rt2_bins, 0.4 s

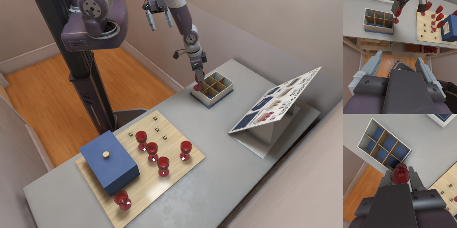R 476 -252 182, 30 -5 -95, -15 -99 1, 48. L 318 9 300, 22 -65 -73, -90 -43 11, 94. Base. Camera 226 -985 845, 9 61 -79, 99 -13 1

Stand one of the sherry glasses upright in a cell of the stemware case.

0 149 152 121 129 129 143 139 128 128 128 128 128 128 0 128 128 128
